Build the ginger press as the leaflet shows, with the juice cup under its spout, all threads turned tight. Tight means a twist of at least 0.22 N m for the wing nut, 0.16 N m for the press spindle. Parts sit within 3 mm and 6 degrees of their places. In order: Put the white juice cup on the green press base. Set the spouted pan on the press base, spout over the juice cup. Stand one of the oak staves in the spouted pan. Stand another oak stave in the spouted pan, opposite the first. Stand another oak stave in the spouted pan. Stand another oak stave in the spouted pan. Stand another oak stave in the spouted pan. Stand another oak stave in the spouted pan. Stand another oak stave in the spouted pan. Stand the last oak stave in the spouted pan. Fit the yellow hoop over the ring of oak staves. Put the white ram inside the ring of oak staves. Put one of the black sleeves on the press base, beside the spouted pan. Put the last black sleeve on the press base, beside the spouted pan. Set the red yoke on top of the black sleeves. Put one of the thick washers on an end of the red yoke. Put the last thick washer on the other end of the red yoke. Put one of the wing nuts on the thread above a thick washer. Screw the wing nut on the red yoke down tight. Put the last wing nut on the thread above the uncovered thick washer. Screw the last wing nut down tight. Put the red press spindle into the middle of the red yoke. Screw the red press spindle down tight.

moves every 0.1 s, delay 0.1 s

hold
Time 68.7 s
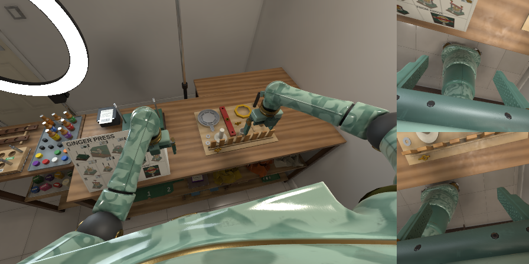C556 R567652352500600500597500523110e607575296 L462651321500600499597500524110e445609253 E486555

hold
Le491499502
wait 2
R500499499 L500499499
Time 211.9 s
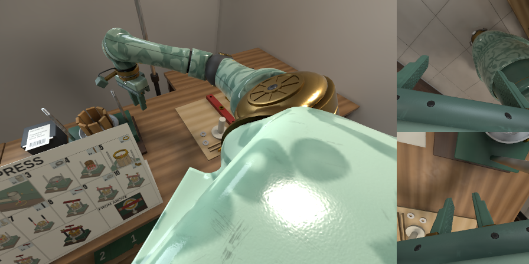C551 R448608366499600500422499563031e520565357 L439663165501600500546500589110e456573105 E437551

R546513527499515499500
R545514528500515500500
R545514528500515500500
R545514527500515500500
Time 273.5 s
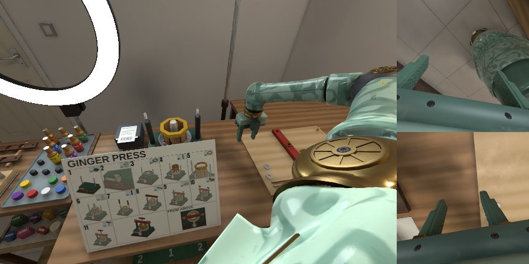C542 R555628376500600499597500523056e597544327 L422667186501600499571500571110e421577123 E455541

R554509511500502500500
R554508511
R554507511501502500500
R554508510501502500500
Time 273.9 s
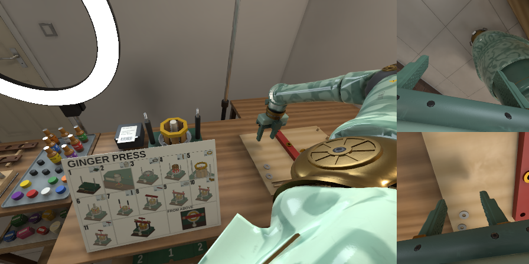C542 R579632381500600499598501521056e600541323 L422667186501600499571500571110e421577123 E455541

R554508509500502499500
R552507508500502499500
R550507506
R538507504501501500500
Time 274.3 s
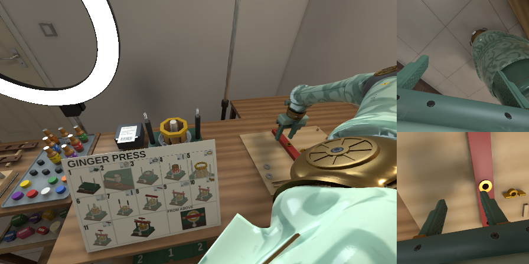C542 R602636385500600499598500517056e600542323 L422667186501600499571500571110e421577123 E455541

R523506502
R511507501500501499500
R503508500
R500505500
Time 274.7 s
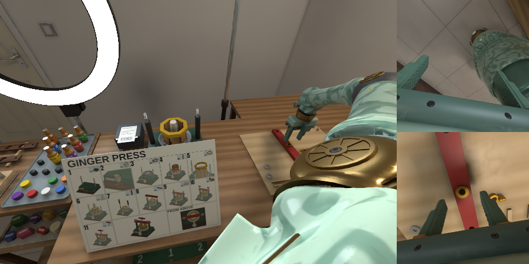C542 R611639386500600500599500516056e598546326 L422667186501600499571500571110e421577123 E455541

R500502500
hold
hold
R499504500
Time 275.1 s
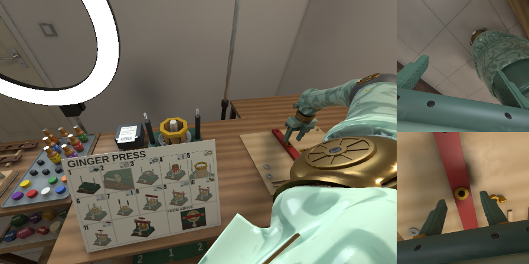C542 R612640386500600500599500516056e597547326 L422667186501600499571500571110e421577123 E455541

R499509500501500500500
R499514501
R499516501
R499517500
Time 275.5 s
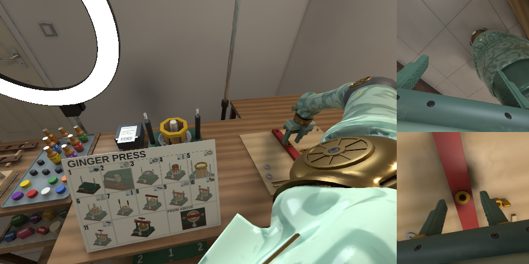C542 R611645386500600500599500516056e596549327 L422667186501600499571500571110e421577123 E455541

R500515500
R500511500
R500507500
R500503500
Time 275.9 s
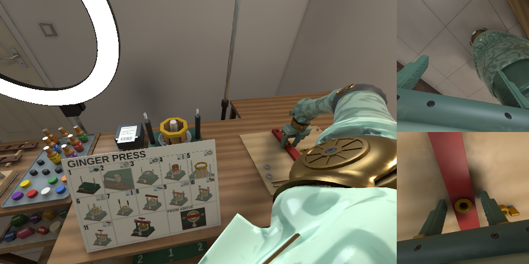C542 R611651386500600500599500516056e593554329 L422667186501600499571500571110e421577123 E455541

hold
hold
R500499500500499500460
R500499500500499500460
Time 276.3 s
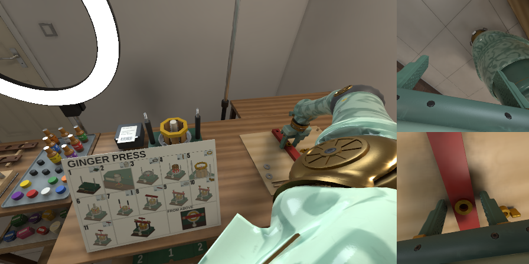C542 R611651386500600500599500516051e593555330 L422667186501600499571500571110e421577123 E455541

R500500500500500500464
hold
hold
hold
R500492499500499500500
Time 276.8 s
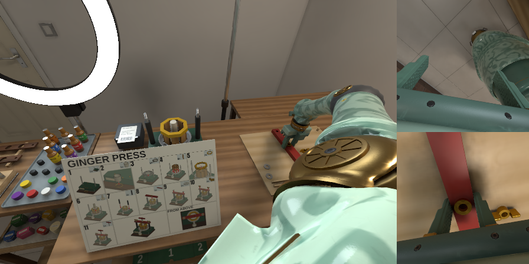C542 R611651386500600500599500517036e593555330 L422667186501600499571500571110e421577123 E455541

R498482499500496500500
R490469499500491500500
R479460499500486500500
R470458498500484500500e518476483
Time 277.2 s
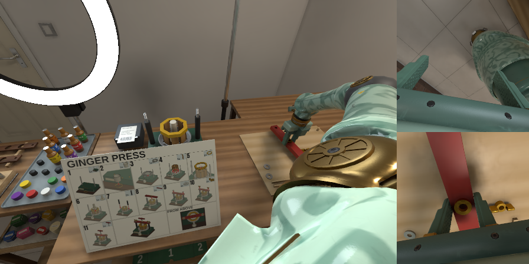C542 R608642386500600500596500526036e596548327 L422667186500600499571500571110e420577123 E455541

R463461498500484501500e515483483
R459464498500485501500
R457465497500485501500
R455467497500486500500
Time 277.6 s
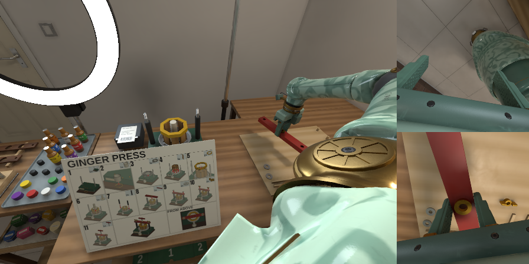C542 R592626385500600500587499549036e602540321 L422667186500600499571500571110e421577123 E455541

R454468497500487500500
R453469497500487501500
R453470497499487501500
R452470497499487501500
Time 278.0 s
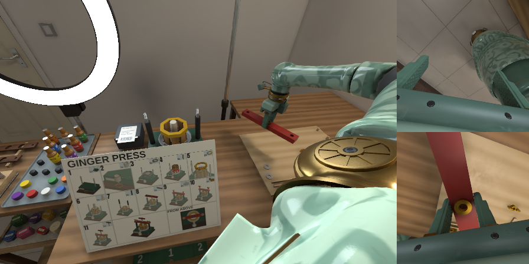C542 R572613384501600501576499565036e603538320 L422667186500600499571500571110e421577123 E455541

R452470496500487501500
R453470496500487500500
R453471496500486500500
R452472496500486501500
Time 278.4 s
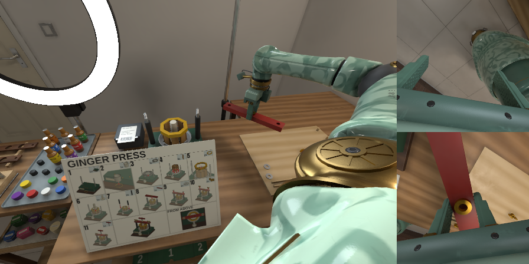C542 R552600383501600500561499579036e598541325 L422667186500600499571500571110e421577123 E455541

R453473497500486501500
R452479499500485500500
R450486500500484500500
R447492501500484500500
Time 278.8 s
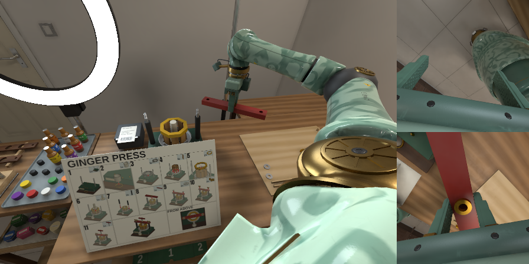C542 R531591382501600500541500591036e587547334 L422667186500600499571500571110e421577123 E455541

R446495502500485501500e457508521
R446498502500486501500e455507518
R447498502500486500500e453506515
R447499501500486500500e452504512
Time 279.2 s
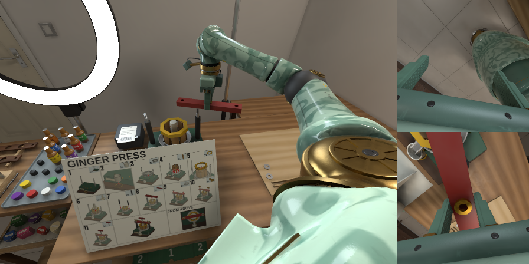C542 R507589383500600500519500598036e568552344 L422667186500600499571500571110e421577123 E455541

R446499502500486501500
R447498502501485501500
R450498501501485500500
R461500500500487500500
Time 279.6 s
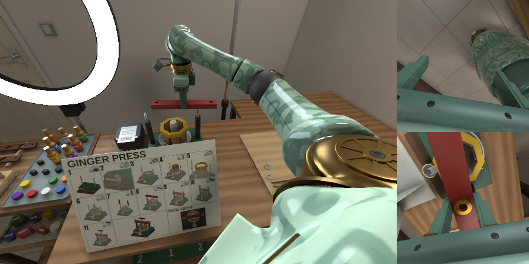C542 R484589384500600500497500600036e546553348 L422667186501600499571500571110e421577123 E455541

R474502500500490500500
R489504500501494501500
R498505500
hold
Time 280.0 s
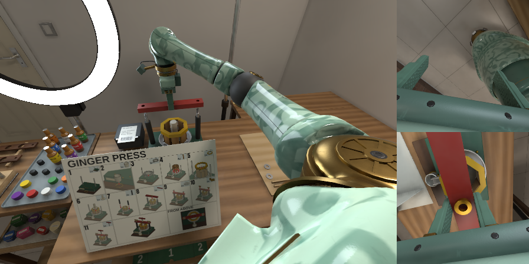C542 R474591384500600500484500599036e533554347 L422667186501600499571500571110e421577123 E455541

R501500500
hold
hold
R501498500
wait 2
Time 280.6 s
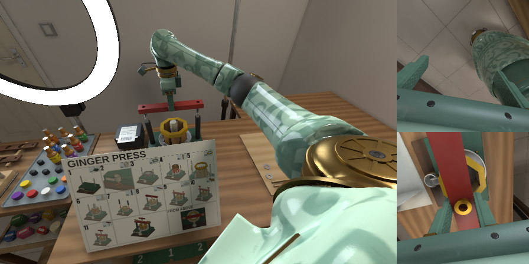C542 R474592384500600500484500599036e534555347 L422667186501600499571500571110e421577123 E455541

R500500499
R500502499
R499503499
R499504499
R500504500
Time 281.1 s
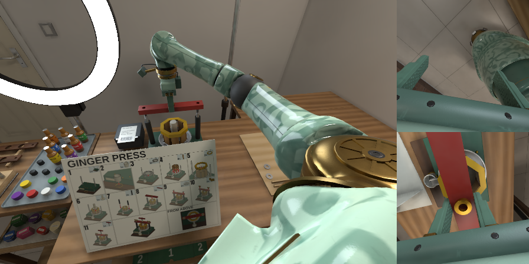C542 R474593384500600500484500599036e534556347 L422667186501600499571500571110e421577123 E455541

R501504500
R501503499
R500503499
R500503499
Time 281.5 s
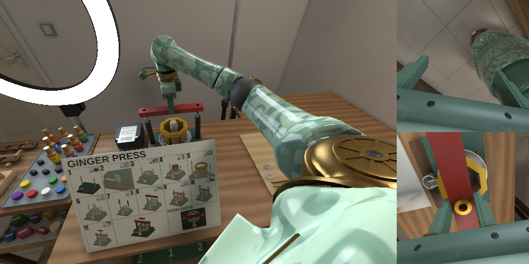C542 R474596384500600500484500599036e534557347 L422667186501600499571500571110e421577123 E455541

R500504499
R501504500
R501503500
R500503499
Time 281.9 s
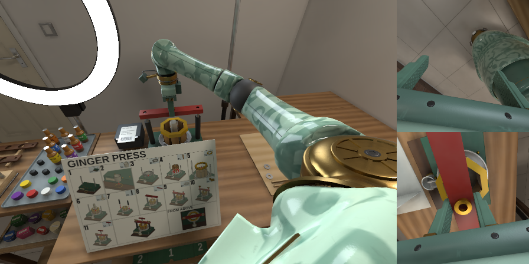C542 R474598384500600500484500599036e534558346 L422667186501600499571500571110e421577123 E455541

R500504499
R500504499
R500503500
R500503500
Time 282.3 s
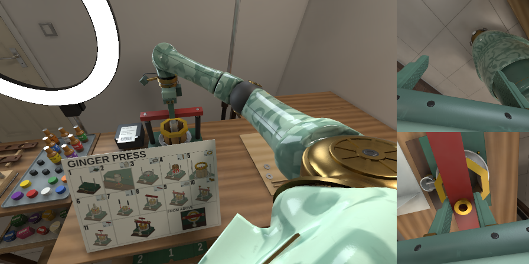C542 R474601384500600500484500599036e534560346 L422667186501600499571500571110e421577123 E455541

R501504499
R501504499
R500503500
R500503500
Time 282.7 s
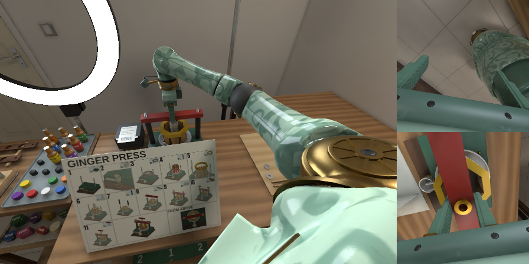C542 R474603384500600500484500599036e534561346 L422667186501600499571500571110e421577123 E455541

R500503499
hold
hold
hold
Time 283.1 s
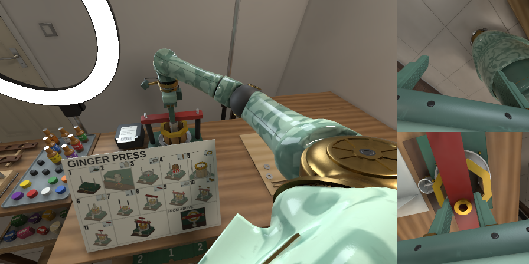C542 R474604384500600500484500599036e534562346 L422667186501600499571500571110e421577123 E455541

R500498500
hold
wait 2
R500500499500500500516
hold
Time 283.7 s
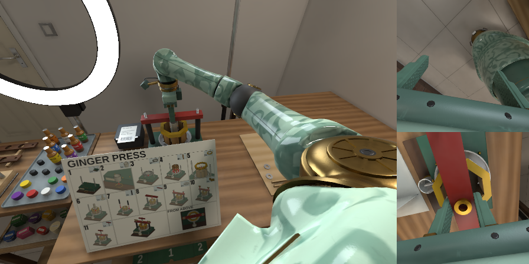C542 R474604384500600500484500599036e534562346 L422667186501600499571500571110e421577123 E455541

hold
hold
R501497500
R501492500
R502486499500501499500
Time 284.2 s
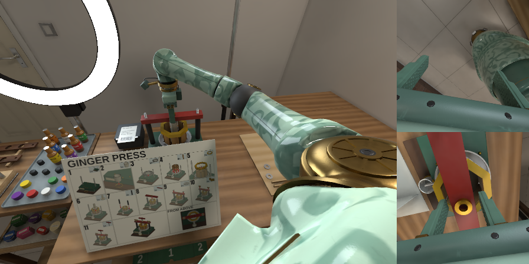C542 R474604384500600500484500599052e534562346 L422667186501600499571500571110e421577123 E455541

R506483497500505499500
R514481492500510500500
R528483485500514500500
R539486479500516500500
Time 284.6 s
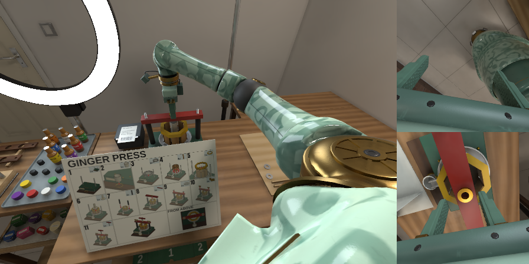C542 R477597383500600500492500600052e538558347 L422667186501600499571500571110e421577123 E455541

R546492476499517500500
R548498476499516500492
R549503477499516500500
R550506478499516500500
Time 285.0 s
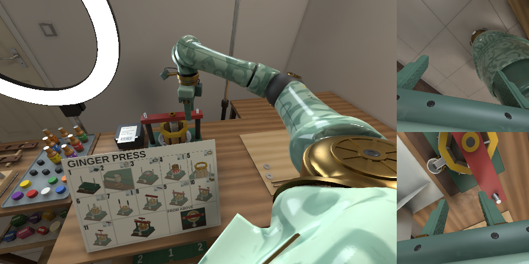C542 R495593373500600501516499599043e561554346 L422667186501600499571500571110e421577123 E455541

R550509479499515500500
R550512480499515500500
R549515481499515500500
R549517482499515500500
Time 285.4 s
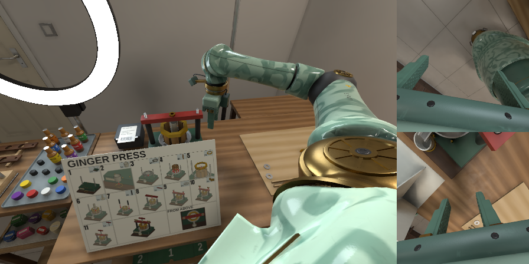C542 R516597364500600501539499592044e584549337 L422667186501600499571500571110e421577123 E455541

R548519483499515500500
R547521484500515500500
R546523484500515500500
R546524485499514500500
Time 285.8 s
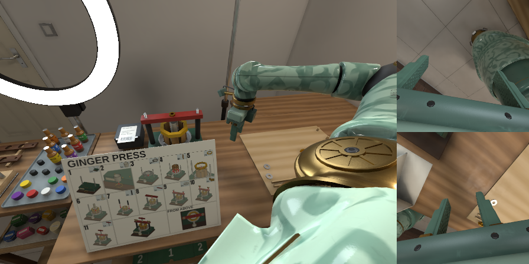C542 R537606356500600501559500581044e601539322 L422667186501600499571500571110e421577123 E455541

R545526486499514500500
R543528487500515499500e514489476
R541531488500515499500
R538534489500514500500
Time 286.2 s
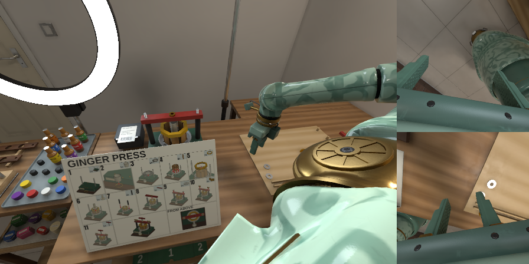C542 R557618350500600500575500566044e609531310 L422667186501600499571500571110e421577123 E455541

R534537491500514500500
R528538493500513500500
R518537495500511500500
R510532497500508500500
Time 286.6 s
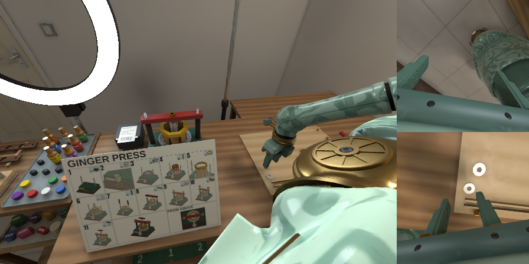C542 R572634346500600500588500548044e610531308 L422667186501600499571500571110e421576123 E455541

R504522499500504500500e497512508
R501513500
R500506500
hold
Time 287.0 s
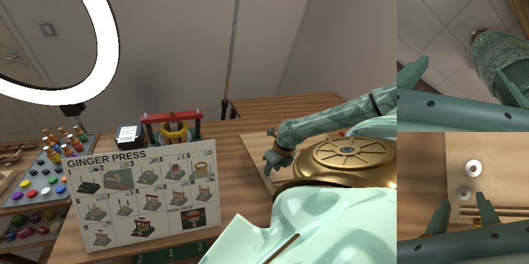C542 R574645345500600500591501541044e609535311 L422667186501600499571500571110e421576123 E455541

hold
R500503500501500499500
R501508500
R501513499
